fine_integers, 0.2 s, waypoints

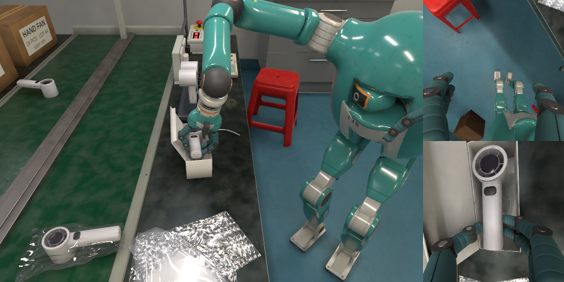R 575 -311 83, 8 -27 -96, -76 61 -23, 31, tips 0 -25 146, 12 23 147, -12 22 147. L 418 182 275, 0 0 -100, 0 -100 0, 126, tips 0 75 145, 12 -74 147, -12 -74 147. Camera 997 194 637, -54 -56 -63, -72 69 0
57507,-31112,8275,13013,-27772,4326,3062,0,-2523,14580,1151,2265,14702,-1152,2232,14706,41820,18246,27480,31414,5,1,12610,0,7514,14544,1151,-7404,14655,-1152,-7404,14655

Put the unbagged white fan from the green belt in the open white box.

57399,-31153,9028,13001,-27755,4400,3289,0,-2478,14537,1151,2477,14690,-1151,2472,14702,41844,18238,27482,31413,9,4,12610,0,7514,14544,1152,-7404,14655,-1151,-7404,14655
